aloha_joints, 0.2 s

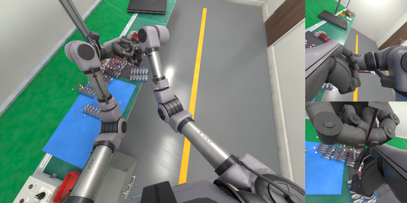R joints 54 -18 72 22 -97 -11, 648 10 227, -19 30 -93, 79 62 4, 4, tips 16 33 108, 22 60 110, 5 44 74, -11 40 66, -27 37 60. L joints 47 -13 96 41 -97 47, 611 -15 339, -24 -87 -43, -97 19 15, 0, tips 15 -40 107, 21 -49 109, 5 -45 64, -12 -42 57, -28 -40 52. Torso joints 362. Base. Camera 215 -12 700, 35 -8 -93, -21 -98 0
[0.820, -0.230, 1.676, 0.724, -1.700, 0.828, 0.00, 0.015, -0.040, 0.107, 0.021, -0.049, 0.109, 0.005, -0.045, 0.064, -0.012, -0.042, 0.057, -0.028, -0.040, 0.052, 0.942, -0.320, 1.258, 0.377, -1.691, -0.186, 0.04, 0.016, 0.033, 0.108, 0.022, 0.060, 0.110, 0.005, 0.044, 0.074, -0.011, 0.040, 0.066, -0.027, 0.037, 0.060, 0.362, 0.000, 0.000, 0.000]

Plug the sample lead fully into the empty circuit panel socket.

[0.820, -0.231, 1.676, 0.724, -1.699, 0.828, 0.00, 0.015, -0.043, 0.106, 0.021, -0.046, 0.107, 0.005, -0.045, 0.065, -0.011, -0.041, 0.058, -0.027, -0.039, 0.053, 0.942, -0.321, 1.262, 0.377, -1.696, -0.186, 0.04, 0.016, 0.033, 0.108, 0.022, 0.060, 0.110, 0.005, 0.044, 0.075, -0.011, 0.040, 0.067, -0.027, 0.037, 0.060, 0.362, 0.000, 0.000, 0.000]
